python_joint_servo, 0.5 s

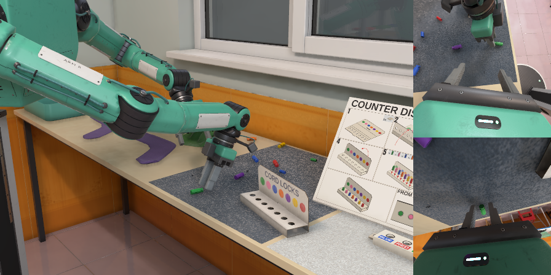R joints 58 -16 -82 44 -113 102 25, 508 139 26, -35 -26 -90, 60 -80 0, 29. L joints 3 68 -31 126 64 -44 167, 447 273 116, 37 -50 -78, -81 -59 -2, 80. Torso joints 677. Camera 766 -1111 552, -19 94 -29, 98 19 -2
right.servo_j([1.004, -0.284, -1.436, 0.769, -1.977, 1.788, 0.433])
right.gripper.move(0.029)
left.servo_j([0.048, 1.195, -0.533, 2.196, 1.110, -0.775, 2.908])
left.gripper.move(0.080)
torso.move(0.677)

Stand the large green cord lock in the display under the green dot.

right.servo_j([0.986, -0.257, -1.442, 0.818, -1.976, 1.788, 0.444])
